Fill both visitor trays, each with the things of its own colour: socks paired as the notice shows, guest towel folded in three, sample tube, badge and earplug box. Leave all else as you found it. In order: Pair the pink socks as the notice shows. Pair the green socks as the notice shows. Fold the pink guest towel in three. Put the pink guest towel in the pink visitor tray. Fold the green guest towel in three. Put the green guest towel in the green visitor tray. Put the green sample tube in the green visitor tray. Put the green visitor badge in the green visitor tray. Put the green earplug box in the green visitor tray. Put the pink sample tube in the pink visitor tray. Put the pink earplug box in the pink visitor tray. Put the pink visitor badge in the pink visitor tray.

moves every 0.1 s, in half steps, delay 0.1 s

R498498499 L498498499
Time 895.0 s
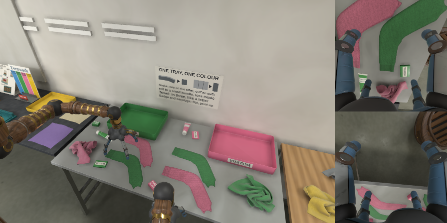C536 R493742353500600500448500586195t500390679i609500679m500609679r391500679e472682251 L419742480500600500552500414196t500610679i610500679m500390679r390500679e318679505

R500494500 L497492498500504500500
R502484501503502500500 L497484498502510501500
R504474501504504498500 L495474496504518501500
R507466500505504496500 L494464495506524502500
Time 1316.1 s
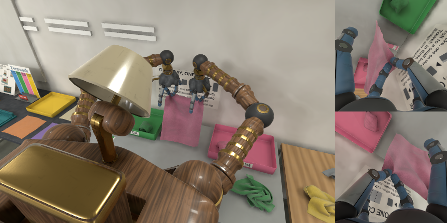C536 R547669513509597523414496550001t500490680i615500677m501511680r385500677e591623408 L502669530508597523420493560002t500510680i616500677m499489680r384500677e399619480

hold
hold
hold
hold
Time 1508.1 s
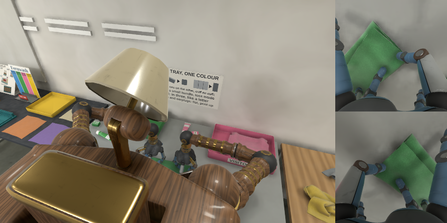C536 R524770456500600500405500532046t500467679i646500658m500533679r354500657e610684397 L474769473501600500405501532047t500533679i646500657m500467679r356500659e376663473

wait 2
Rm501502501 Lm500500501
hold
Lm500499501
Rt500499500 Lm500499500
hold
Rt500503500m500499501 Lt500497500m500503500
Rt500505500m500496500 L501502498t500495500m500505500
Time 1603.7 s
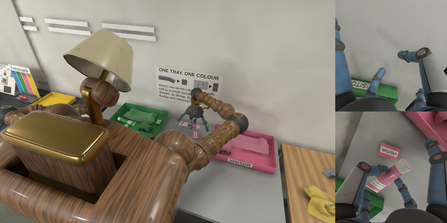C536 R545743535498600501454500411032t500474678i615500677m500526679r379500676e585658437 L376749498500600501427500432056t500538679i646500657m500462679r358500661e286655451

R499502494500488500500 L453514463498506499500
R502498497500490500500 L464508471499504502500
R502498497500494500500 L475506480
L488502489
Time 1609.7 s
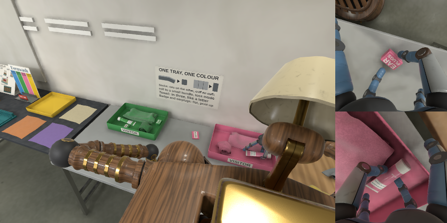C536 R663766481497600501464500407032t500474678i615500677m500526679r379500676e699671384 L475765425500600500423500436056t500538679i646500657m500462679r358500661e399642376

Rm500486494
R501500498 L501500498
R501502498 L500502497
R500502497 L500504497
R500504497 L501504498
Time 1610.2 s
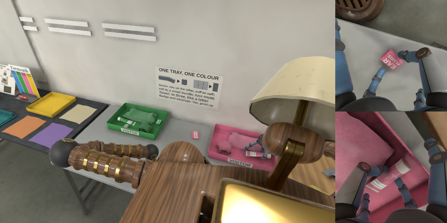C536 R663766481497600501464500407032t500474678i615500677m500526679r379500676e698671384 L475765425500600500423500436056t500538679i646500657m500462679r358500661e399642376

R501506498 L501506498
R501506498501500498500 L500506497
R500504497 L500506497
R500504497 L501506498
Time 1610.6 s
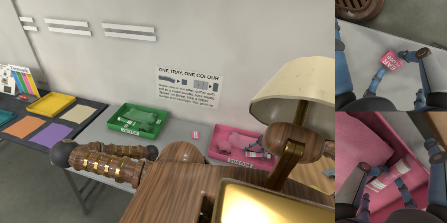C536 R663768481498600501464500407032t500474678i615500677m500526679r379500676e698672384 L475767425500600500423500436056t500538679i646500657m500462679r358500661e399643376

R500504497m499486493 L501506498
R501504498m500485492 L500504497
R501502498 L500504497
R501500498
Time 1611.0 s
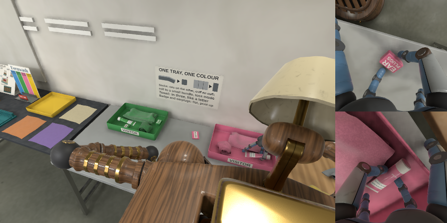C536 R663769481498600501464500407032t500474678i615500677m500526679r379500676e698673384 L475768425500600500423500436056t500538679i646500657m500462679r358500661e399645377

R501500498 L501500498
hold
hold
hold
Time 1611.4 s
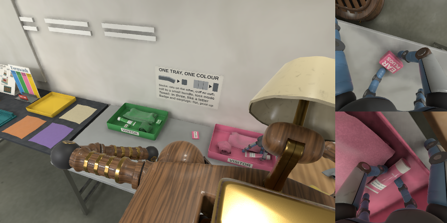C536 R663770481498600501464500407032t500474678i615500677m500526678r379500676e697673384 L475769425500600500423500436056t500538679i646500657m500462679r358500661e399645377

R501498496t500508497i503500499m500487494r498500498
Rt500502499i515500492m500495497r488500493
Rt500496500i524500486m500504500r480500487
R500498497t500494500i522500486m500507500r483500489
Rt500494500i516500489m500508500r489500492
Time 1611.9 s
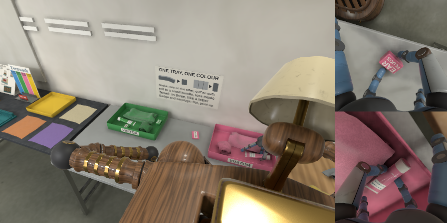C536 R663770481498600501464500407036t500471678i633500668m500527678r366500667e698673384 L475769425500600500423500436056t500538679i646500657m500462679r358500661e399645377

Ri510500492m500505501r493500494
Rt500499500r494500495
hold
Rm500499500r495500496
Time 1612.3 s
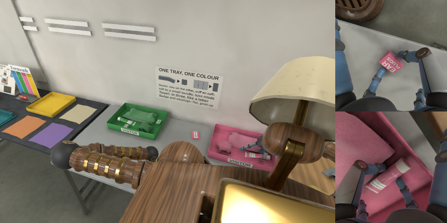C536 R663770481498600501464500407047t500467679i646500658m500534679r358500661e698673384 L475769425500600500423500436056t500538679i646500657m500462679r358500661e399645377

hold
R501498496
hold
R501498496
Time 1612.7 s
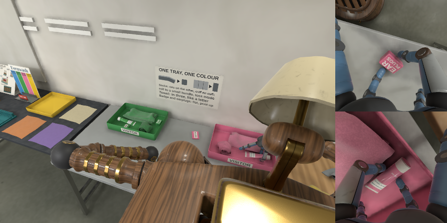C536 R663770481498600501464500407046t500467679i646500658m500533679r354500658e698673384 L475769425500600500423500436056t500538679i646500657m500462679r358500661e399645377

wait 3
Lt500496501m500503501
hold
Lt500496501
Lt500496501m500503501
